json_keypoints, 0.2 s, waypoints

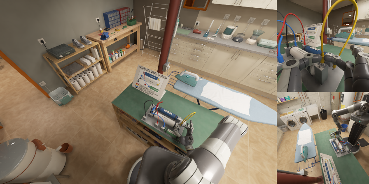R 481 -61 97, 90 44 4, 44 -90 -5, 5, tips 0 -16 158, 30 94 176, 0 12 160, -30 95 176. Base. Camera 13 182 992, 61 21 -76, 33 -95 0
{"arm": {"points": [373.8, -114.5, 92.1, 475.8, -50.3, 97.5, 486.8, -72.6, 96.3], "thumb": [0.0, -15.7, 158.1], "index": [30.3, 94.4, 176.4], "middle": [0.0, 12.4, 160.3], "ring": [-30.3, 94.7, 176.3]}, "base": [0.0, 0.0, 0.000]}

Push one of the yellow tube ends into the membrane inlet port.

{"arm": {"points": [373.5, -114.5, 91.4, 476.6, -52.6, 96.6, 485.5, -70.6, 95.6], "thumb": [0.0, -0.8, 148.7], "index": [30.3, 94.3, 176.5], "middle": [0.0, -13.8, 142.0], "ring": [-30.3, 94.9, 176.2]}}
